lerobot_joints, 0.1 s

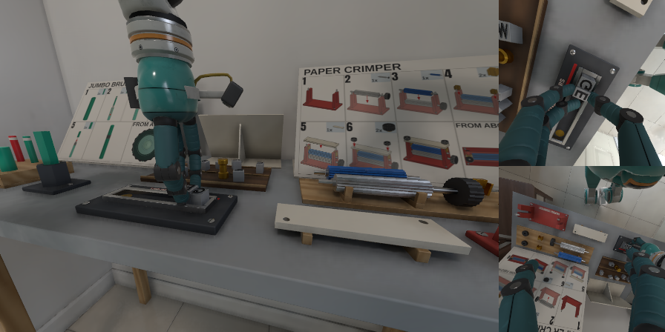R joints 7 138 68 108 -36 102 154, 321 -187 1123, 0 0 -100, 0 100 0, 126, tips 0 -75 146, 12 74 147, -12 74 147. L joints 127 54 -88 123 96 -76 97, 403 49 839, 5 -2 -100, -100 -2 -5, 11, tips 0 16 145, 12 -17 147, -12 -9 145. Torso joints 354. Base. Camera 184 -12 924, 96 -12 -26, -13 -99 0
{"right_j1.pos": 7.4, "right_j2.pos": 138.4, "right_j3.pos": 68.5, "right_j4.pos": 108.1, "right_j5.pos": -36.4, "right_j6.pos": 102.2, "right_j7.pos": 154.1, "right_grip.pos": 100, "right_thumb_x.pos": 0.0, "right_thumb_y.pos": -74.9, "right_thumb_z.pos": 145.6, "right_index_x.pos": 11.5, "right_index_y.pos": 73.6, "right_index_z.pos": 146.7, "right_middle_x.pos": -11.5, "right_middle_y.pos": 73.6, "right_middle_z.pos": 146.7, "left_j1.pos": 127.3, "left_j2.pos": 54.1, "left_j3.pos": -88.3, "left_j4.pos": 123.2, "left_j5.pos": 95.9, "left_j6.pos": -76.1, "left_j7.pos": 96.5, "left_grip.pos": 9, "left_thumb_x.pos": 0.0, "left_thumb_y.pos": 15.5, "left_thumb_z.pos": 145.3, "left_index_x.pos": 11.5, "left_index_y.pos": -16.9, "left_index_z.pos": 147.1, "left_middle_x.pos": -11.5, "left_middle_y.pos": -9.2, "left_middle_z.pos": 144.7, "t1.pos": 354.2, "forward.pos": 0.0, "left.pos": 0.0, "turn_left.pos": 0.0}

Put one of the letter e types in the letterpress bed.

{"right_j1.pos": 7.5, "right_j2.pos": 138.4, "right_j3.pos": 68.5, "right_j4.pos": 108.1, "right_j5.pos": -36.4, "right_j6.pos": 102.2, "right_j7.pos": 154.1, "right_grip.pos": 100, "right_thumb_x.pos": 0.0, "right_thumb_y.pos": -74.9, "right_thumb_z.pos": 145.6, "right_index_x.pos": 11.5, "right_index_y.pos": 73.6, "right_index_z.pos": 146.8, "right_middle_x.pos": -11.5, "right_middle_y.pos": 73.6, "right_middle_z.pos": 146.8, "left_j1.pos": 127.3, "left_j2.pos": 53.8, "left_j3.pos": -88.2, "left_j4.pos": 123.0, "left_j5.pos": 95.9, "left_j6.pos": -76.1, "left_j7.pos": 96.7, "left_grip.pos": 0, "left_thumb_x.pos": 0.0, "left_thumb_y.pos": 8.7, "left_thumb_z.pos": 142.3, "left_index_x.pos": 11.5, "left_index_y.pos": -6.0, "left_index_z.pos": 143.2, "left_middle_x.pos": -11.5, "left_middle_y.pos": -9.1, "left_middle_z.pos": 144.7, "t1.pos": 354.3, "forward.pos": 0.0, "left.pos": 0.1, "turn_left.pos": 0.0}
